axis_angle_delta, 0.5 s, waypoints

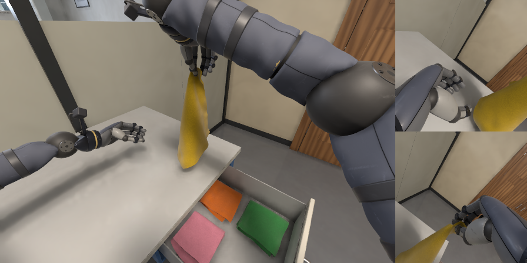R 620 84 1187, 31 -4 -95, 89 -33 31, 0, tips 16 44 122, 27 55 126, 4 57 126, -12 49 122, -28 51 109. L 583 284 963, 29 -86 -41, -95 -32 0, 36, tips 15 -21 125, 21 -72 125, 4 -73 125, -12 -74 122, -28 -76 109. Base. Head 8 34. Camera 138 12 1303, 82 11 -56, 14 -99 0

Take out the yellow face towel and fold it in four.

right position: 0.0 0.0 0.0; rotation: 0.69 -0.72 0.08 0.1; thumb: 0.3 2.5 -1.3; index: -0.7 -1.7 -0.8; middle: 0.1 -1.0 -0.5; ring: 0.0 0.0 0.0; little: 0.0 0.0 0.0
left position: 0.0 0.0 0.0; gripper: 3.6; thumb: 0.0 0.0 0.0; index: 0.0 0.0 0.0; middle: 0.0 0.0 0.0; ring: 0.0 0.0 0.0; little: 0.0 0.0 0.0
